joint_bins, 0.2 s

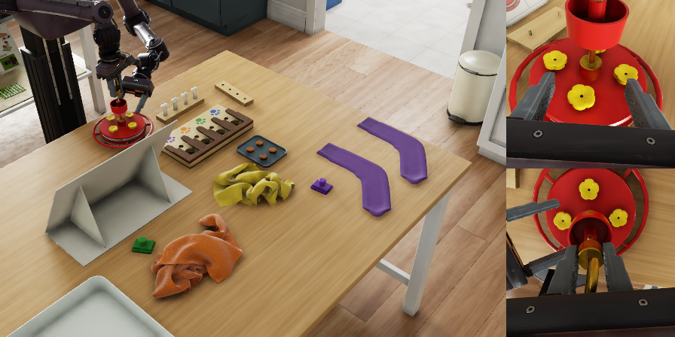R joints 118 24 -120 106 -66 20 -25, 454 -89 983, 0 0 -100, 27 -96 0, 25. L joints -3 20 -21 108 -50 -16 -161, 434 -40 878, 35 -84 -41, -92 -38 0, 72. Torso joints 742. Base. Camera 1961 -1112 2112, -50 58 -64, 76 65 0

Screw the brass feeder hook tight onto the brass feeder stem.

125 127 127 127 130 126 128 1 128 128 127 125 130 130 125 168 128 128 128 128
